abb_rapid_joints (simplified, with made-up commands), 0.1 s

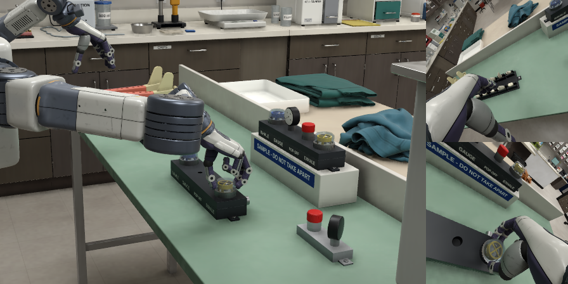R joints 88 68 -98 121 -133 80 -91, 519 -324 72, 0 0 -100, 88 -48 0, 40, tips 10 18 124, 25 72 125, 6 75 125, -10 43 56, -22 42 51. L joints 81 56 -52 122 68 -101 56, 500 229 258, 0 0 -100, -100 0 0, 96, tips 15 12 123, 21 -106 124, 4 -106 125, -13 -107 122, -28 -104 102. Torso joints 668. Base. Camera -401 -1368 605, 61 73 -30, 77 -64 1
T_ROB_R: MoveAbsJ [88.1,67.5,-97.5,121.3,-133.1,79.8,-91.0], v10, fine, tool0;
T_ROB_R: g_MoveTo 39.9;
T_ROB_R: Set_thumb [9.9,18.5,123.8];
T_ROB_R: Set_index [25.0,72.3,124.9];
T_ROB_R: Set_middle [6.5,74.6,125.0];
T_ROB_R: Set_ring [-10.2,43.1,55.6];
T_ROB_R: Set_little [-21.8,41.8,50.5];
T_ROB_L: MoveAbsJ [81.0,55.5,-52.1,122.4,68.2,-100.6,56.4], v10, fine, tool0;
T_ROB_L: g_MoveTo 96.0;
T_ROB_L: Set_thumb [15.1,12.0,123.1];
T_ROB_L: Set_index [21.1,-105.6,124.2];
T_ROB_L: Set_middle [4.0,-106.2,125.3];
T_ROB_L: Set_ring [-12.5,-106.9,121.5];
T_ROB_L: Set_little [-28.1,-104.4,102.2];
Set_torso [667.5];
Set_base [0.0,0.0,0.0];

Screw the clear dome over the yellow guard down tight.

T_ROB_R: MoveAbsJ [87.9,67.4,-97.6,121.3,-133.2,80.3,-90.3], v20, fine, tool0;
T_ROB_R: g_MoveTo 45.1;
T_ROB_R: Set_thumb [9.8,14.9,123.8];
T_ROB_R: Set_index [25.0,75.3,124.9];
T_ROB_R: Set_middle [6.4,77.6,125.0];
T_ROB_R: Set_ring [-10.5,42.8,55.7];
T_ROB_R: Set_little [-21.4,41.8,50.5];
T_ROB_L: MoveAbsJ [81.0,55.5,-52.1,122.4,68.1,-100.7,56.5], v10, fine, tool0;
Set_base [-0.1,-0.2,0.0];
